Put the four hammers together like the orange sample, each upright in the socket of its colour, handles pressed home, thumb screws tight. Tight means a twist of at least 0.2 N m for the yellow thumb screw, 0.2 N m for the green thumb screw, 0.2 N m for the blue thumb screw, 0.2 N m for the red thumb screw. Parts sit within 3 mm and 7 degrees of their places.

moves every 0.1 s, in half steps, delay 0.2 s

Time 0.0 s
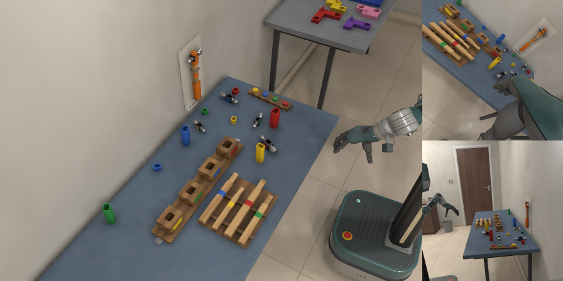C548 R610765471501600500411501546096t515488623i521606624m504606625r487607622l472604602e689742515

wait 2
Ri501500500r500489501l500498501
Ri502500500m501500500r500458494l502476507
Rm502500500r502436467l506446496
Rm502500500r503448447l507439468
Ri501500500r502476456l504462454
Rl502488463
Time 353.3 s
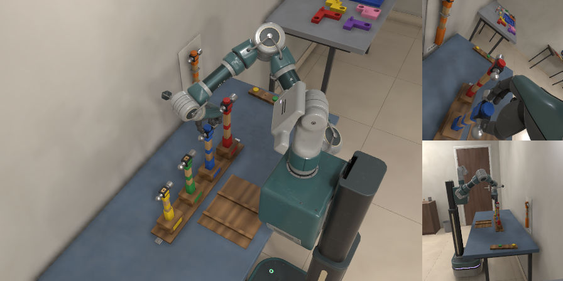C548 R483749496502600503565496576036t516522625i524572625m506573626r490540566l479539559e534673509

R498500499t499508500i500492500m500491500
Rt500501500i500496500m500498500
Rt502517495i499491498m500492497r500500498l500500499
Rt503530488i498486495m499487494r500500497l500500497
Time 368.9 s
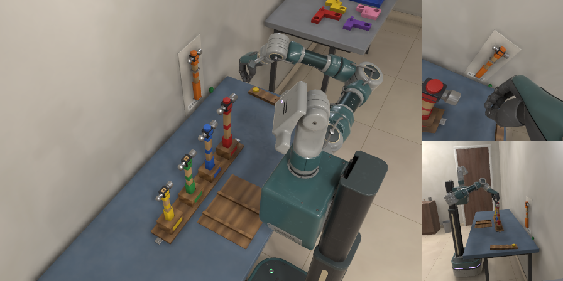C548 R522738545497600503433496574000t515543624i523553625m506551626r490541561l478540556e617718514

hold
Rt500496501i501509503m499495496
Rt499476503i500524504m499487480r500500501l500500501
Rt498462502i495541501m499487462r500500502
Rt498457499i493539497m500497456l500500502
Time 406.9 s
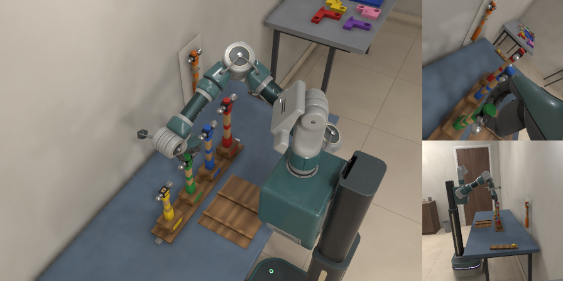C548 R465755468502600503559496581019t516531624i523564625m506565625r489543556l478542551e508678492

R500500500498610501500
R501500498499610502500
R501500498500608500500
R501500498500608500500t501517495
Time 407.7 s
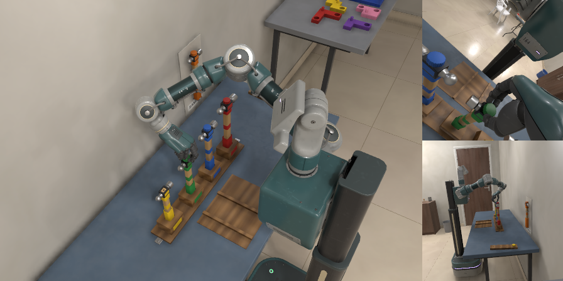C548 R465755468503600498580496440019t515531624i523564625m506566625r489543556l478542551e515684503

R503498497501610502500t502515495
R501500496498608501500e588474540
R501500498498608501500e589478536
R501498498501608502500e589480529
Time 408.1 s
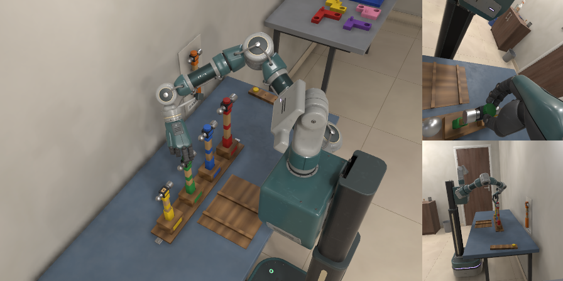C548 R465755468501600496513496401019t516531624i523564625m506565625r489543556l478542551e532681513

R501500498501606502500e581476517
R501498496499588502500e558468500
R501498496499554502500
R499498496499530502500e515484496
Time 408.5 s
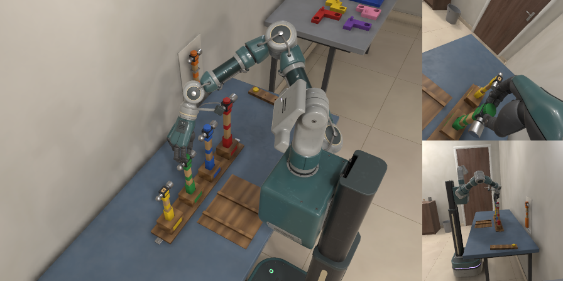C548 R465755468498600497443496418019t516531624i523564625m506565625r489543556l478542551e548675517

R499498496500520500500
R499498498500518500500e507488494
R499498496502518499500
R501498496t501509498i500496499m500495498
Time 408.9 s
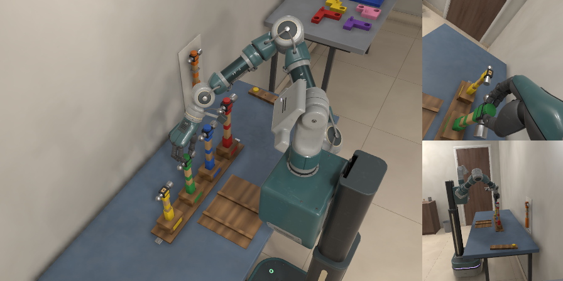C548 R465755468497600497428496431019t516530624i523564625m506565625r489543556l478542551e550671515

R501498496500496500500t500501500i500499500m500499500
R499498498500478500500t500499500i500501500m500501500
R499498498500460500500t500499500i500502500m500502500
R499498498500438500500t500499500i500503500m500503500
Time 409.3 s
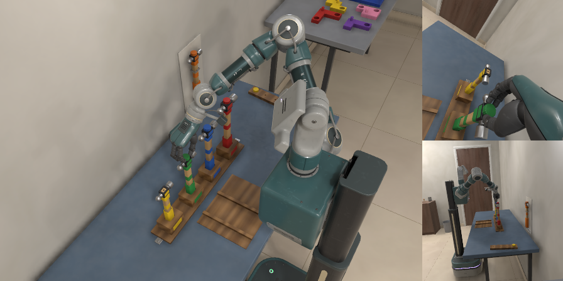C548 R465755468498600497430496428022t516529624i524564625m506566625r489543556l478542551e549671515

R501500498502412499500t500498500i500503500m500503500
R499500498502394499500t499494500i500506500m500505500r500499502l500499501
R499500496500388500500t499494500r500498506l501498505
R498500494499386498500i500504500r500499504l500499504
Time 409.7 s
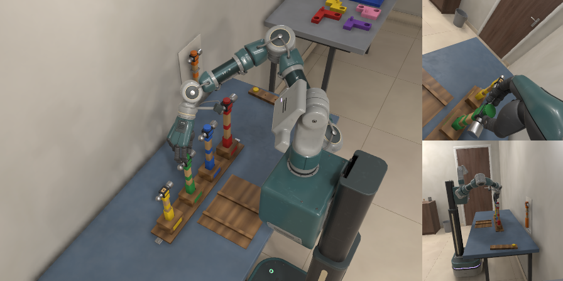C548 R465755468499600497482497402028t516526624i524568625m506570625r489543556l478542551e540686520

R501500496501386498500r501497504l501499506
R501500496502386499500r501498504l501499504e406512445
R501500496502388499500
R501500496504388499500r500500502
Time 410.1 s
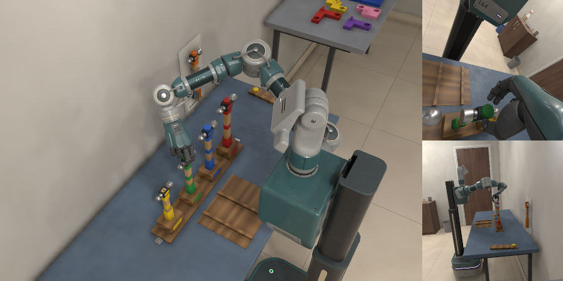C548 R465755468502600496568496426036t515522624i524572625m506572625r490539563l479539558e521692512

R501500496504386499500r500500502l500500501
R501500496504386499500e451484445
R501500496504386501500r500501501e465456441
R501498496504386501500r499501501e481440445
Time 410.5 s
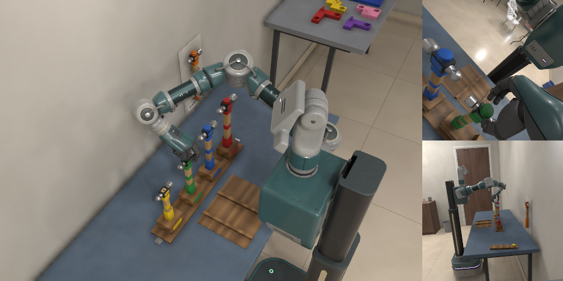C548 R465755468504600498599496489036t515522624i524572625m506572625r491539565l479539559e509691501

R501498498504386499500e491450461
R501498498504388499500e504448470
R501500498502388499500e516450483
R501500498502388499500
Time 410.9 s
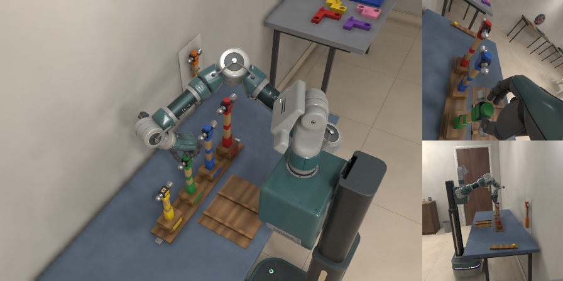C548 R465755468503600503575496566036t515522624i524572625m506572625r490540566l479539559e507680492

R501500498502388499500
R501500498502388499500e546478533
R501498498502388499500
R501498498502388499500e568506566
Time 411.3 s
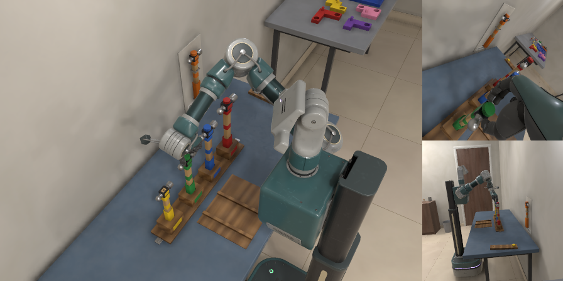C548 R465755468500600504503496600036t515522624i524572625m506572625r490540566l479539559e514673495

R501498498500388500500
R502500499500388500500
R502498499502388499500e606526574
R501498498502392499500
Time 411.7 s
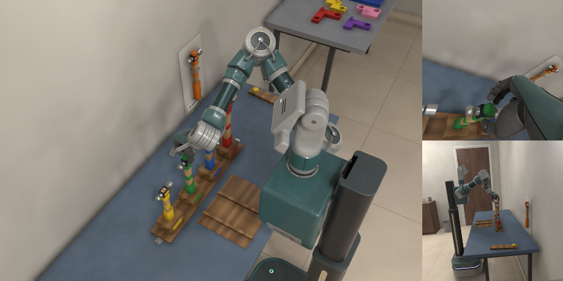C548 R465755468497600503429496570036t515522624i524572625m506572625r490540566l479539559e531675510

R499498498500400500500
R500502500500408500500e577530537
R498502501500422500500
R498498501498438501500
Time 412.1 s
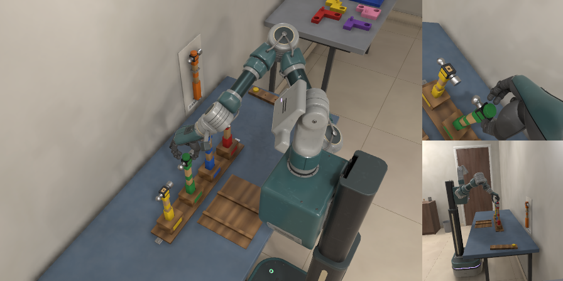C548 R466755467497600501400497504036t515522624i524572625m506572625r490540566l479539559e549681521

R498498501498464501500
hold
R499500498500498500500
hold
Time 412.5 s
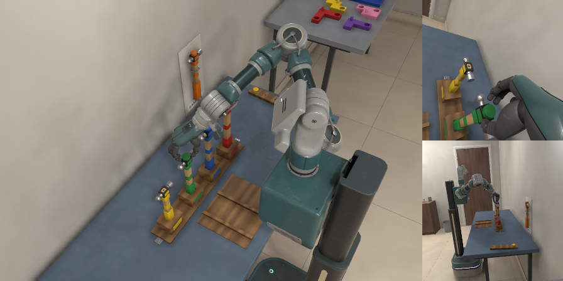C548 R465755468496600499403496474036t515522624i524572625m506572625r490540566l479539559e554683522

hold
R499500498t500502500i500498500m500498500
Rt500505499m500497499
Rt501519495i499491498m500491497r500500498l500500498
Rt500503500i500496500m500496500r501500500l501500500
Rt500495501i500497500m500497501
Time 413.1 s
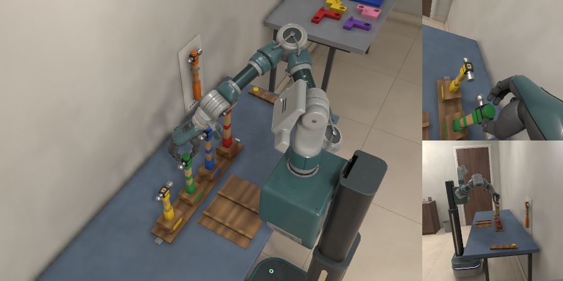C548 R465755468496600499403496474026t515527623i523569625m506568624r490540566l478539559e554683522

Rt500503500m500498500
Rt502525492i499489497m500489496r500501498l500500498
Rt505541481i498481493m499482491r499500497
Rt505538481i497481493m499480491l500500497
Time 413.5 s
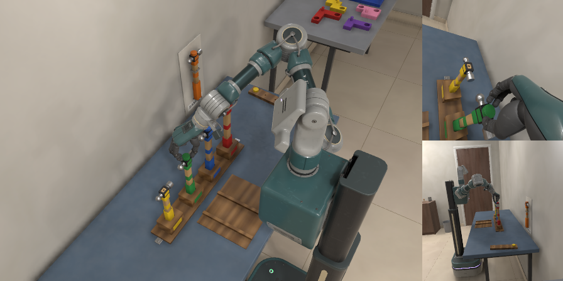C548 R465755468496600499403496474019t516531623i524564625m506566624r491541565l479539558e554683522

R501500498500504500500t504535483i497481493r500500497l501500497
R501500498500522500500t504532486i497482494r500500497
R501500496500544500500t503529488i498484495m499483493l501501498
R501500496500570500500t503526490i498487496m500486495r500500497l500500498e462502492
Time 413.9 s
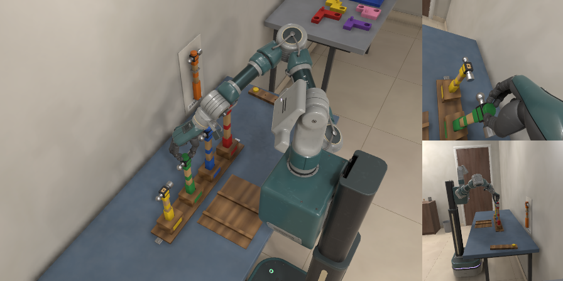C548 R465755468496600499402496480018t516532623i524564624m506565624r490540561l479539555e553683522

R499500496500592500500t502521492i498490497m500489496l500500498
R497500497500604500500t501516495i499493498m500492497r500501497l500500498
R498500494500606500500t501513496i499494498m500493497l500501498
R499500496500608500500t501512496m500492497
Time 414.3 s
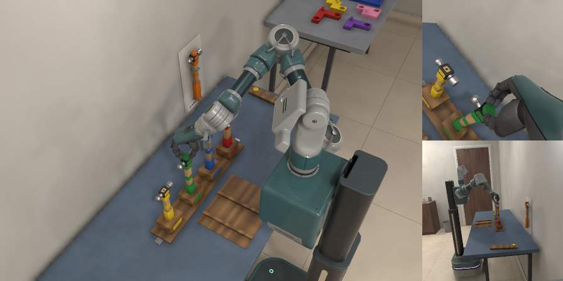C548 R465755468497600501408496540018t515531623i524564625m506565625r490540558l479540553e541681518

R501502496500608500500i499495498r500501499l500501499e402472425
R501502498500608500500t502515496i499494498l500501499e412474423
R501500498500610500500t502519494i498492498m500490496r499501499
R501500498499610498500t503522492i498490497m500488495r499501499
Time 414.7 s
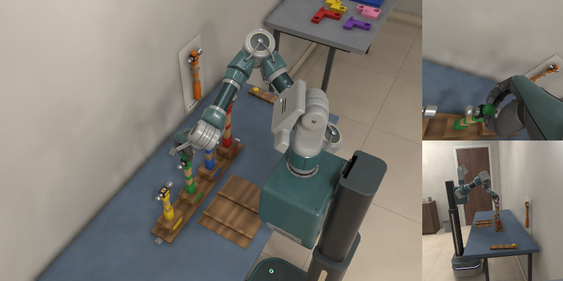C548 R465755468498600503462496593019t515530623i524564624m506565625r490542557l478541551e521675504

R501500498499608498500
R501500498499608498500t503521493i499491497r500501499e456516462
R501500496499608498500t502520493m499489496e466510466
R501500496500606500500
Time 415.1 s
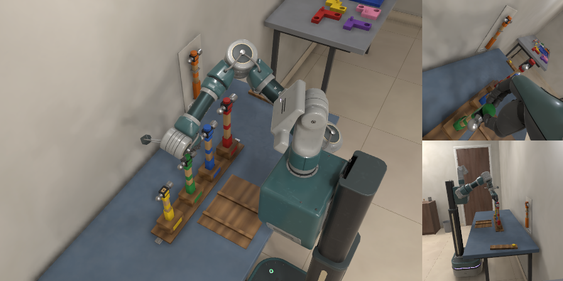C548 R465755468501600504539496592019t515531623i524564625m507565624r490542556l478541551e510678494

R501500498498606501500t502519494i498492498m499490496
R502500499498606501500t502518494e494522508
R501500498498608501500t502517495
R501500498501608502500m500491497
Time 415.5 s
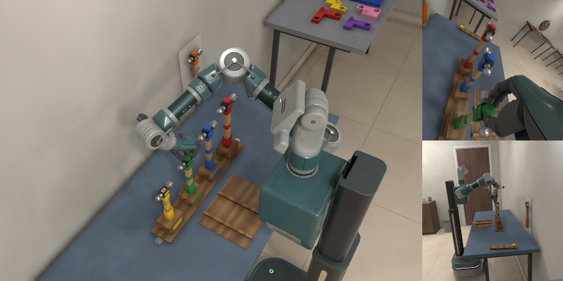C548 R465755468504600501593496538019t515531624i523564625m506565625r490543556l478541551e506682493

R501500498501606502500t501516495i499492498
R502502499498606501500e535508542
R501502498498606501500t501516495i499493498
R501500498498606501500t501515496m500492497
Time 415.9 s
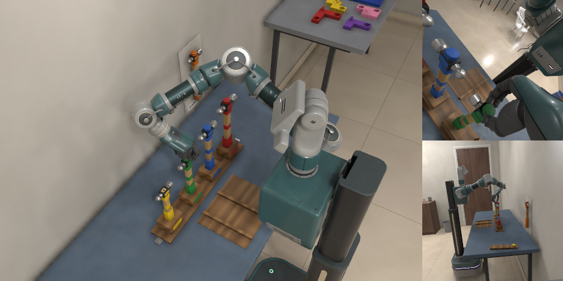C548 R465755468504600498588496453019t515531624i524564625m506565625r490543556l478541551e511684500

R501500498499606502500t502514496i499494498
R501500498499608502500e580482548
R501500498500608500500
R501500498500606500500e588484540
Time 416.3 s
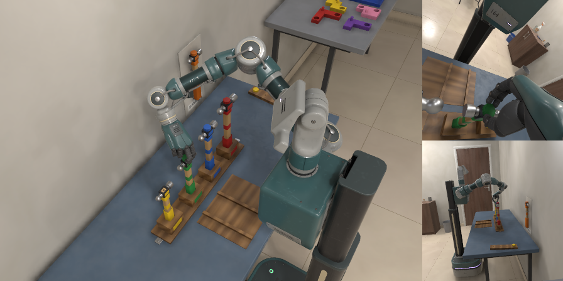C548 R465755468501600496529496404019t515530624i524564625m506565625r490543556l478541551e525682510

R501500498499606502500e592490539
R501500498499608502500e589486529
R501500496499606502500e572464505
R500500494499588502500
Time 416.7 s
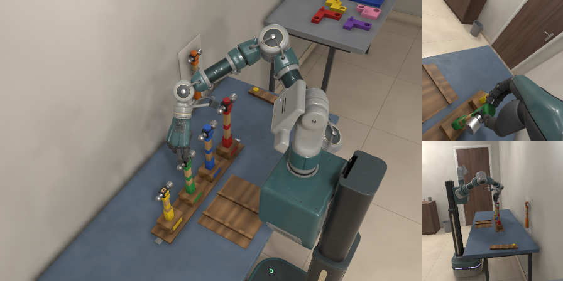C548 R465755468499600497453496412019t515530624i524564625m506565625r490543556l478541551e544678517

R498500494501564502500t501512497i499495499m500493498
R499500496500530500500t500505499i500498499m500497499
R499498496500498500500t500499500i500501500m500501500
R500500500500470500500i500502500
